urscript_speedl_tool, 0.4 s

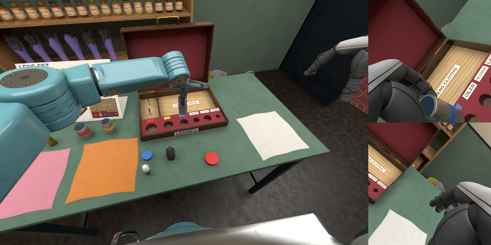R 369 214 313, 0 100 0, -14 0 99, 96, tips 15 -12 123, 21 106 124, 4 106 125. L -3 392 456, 0 100 0, -7 0 -100, 30, tips 15 -23 124, 21 -68 125, 4 -69 125. Base. Head -8 50. Camera 585, 0 77 64, 100 0 0

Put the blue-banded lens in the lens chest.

speedl(in_tool([0.000, 0.000, 0.000, 0.00, 0.00, 0.00]), a=5) # right
rq_move(0) # right
set_thumb([0.000, 0.000, 0.000]) # right
set_index([0.000, 0.000, 0.000]) # right
set_middle([0.000, 0.000, 0.000]) # right
speedl(in_tool([0.003, -0.005, 0.033, 0.00, 0.00, 0.00]), a=5) # left
rq_move(214) # left
set_thumb([0.000, 0.000, 0.000]) # left
set_index([0.000, 0.000, 0.000]) # left
set_middle([0.000, 0.000, 0.000]) # left
set_base([0.000, 0.000, 0.000])
set_head([0.00, 0.00])
